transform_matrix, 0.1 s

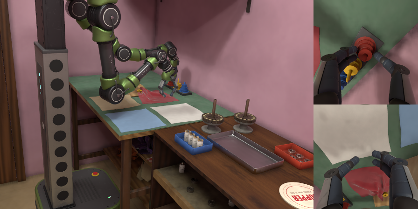R 500 -156 888, 0 0 -100, -98 18 0, 30, tips 0 -24 145, 12 23 146, -12 23 147. L 761 208 866, 0 0 -100, 87 49 0, 40, tips 0 29 145, 12 -27 146, -12 -28 146. Base. Camera -405 -1582 1445, 47 81 -35, 87 -48 6
right matrix: -0.181 -0.983 0.003 0.500 -0.983 0.181 -0.004 -0.156 0.003 -0.003 -1.000 0.888; gripper: 0.030; thumb: 0.000 -0.024 0.145; index: 0.012 0.023 0.146; middle: -0.012 0.023 0.147
left matrix: -0.488 0.873 -0.001 0.761 0.873 0.488 -0.001 0.208 -0.001 -0.001 -1.000 0.866; gripper: 0.040; thumb: 0.000 0.029 0.145; index: 0.012 -0.027 0.146; middle: -0.012 -0.028 0.146
base: 0.000 0.000 0.000

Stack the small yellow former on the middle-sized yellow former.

right matrix: -0.181 -0.983 0.003 0.500 -0.983 0.181 -0.003 -0.156 0.003 -0.003 -1.000 0.888
left matrix: -0.488 0.873 -0.001 0.761 0.873 0.488 -0.002 0.209 -0.001 -0.001 -1.000 0.874; gripper: 0.039; index: 0.012 -0.028 0.146
